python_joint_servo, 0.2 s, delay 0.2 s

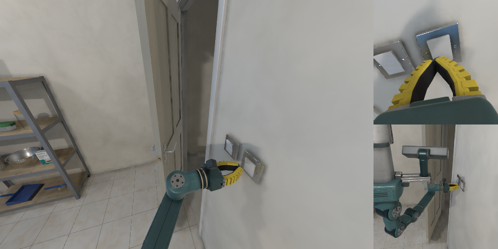R joints -54 5 66 34 -79 -55 72, 503 357 1229, 100 1 0, 1 -100 -1, 0. Torso joints 349. Base. Camera 225 88 1578, 25 86 -45, 96 -28 0
arm.servo_j([-0.943, 0.079, 1.156, 0.595, -1.378, -0.955, 1.257])
arm.gripper.move(0.000)
torso.move(0.349)
base.move(0.000, 0.000, 0.000)

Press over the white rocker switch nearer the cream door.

arm.servo_j([-1.050, 0.440, 0.946, 0.395, -1.444, -1.051, 1.334])
